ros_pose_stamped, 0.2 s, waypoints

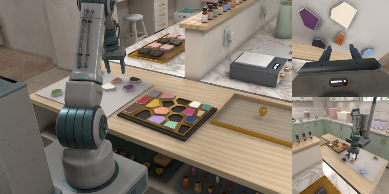R 582 333 61, 19 8 -98, -39 92 0, 59. Camera -381 -544 609, 71 53 -47, 57 -82 -5
pose: {position: {x: 0.5824, y: 0.3334, z: 0.0612}, orientation: {x: -0.197, y: 0.975, z: 0.019, w: 0.100}}
gripper: {position: 0.0593}

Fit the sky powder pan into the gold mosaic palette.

pose: {position: {x: 0.5990, y: 0.4402, z: 0.0565}, orientation: {x: -0.229, y: 0.968, z: 0.023, w: 0.103}}
gripper: {position: 0.0633}
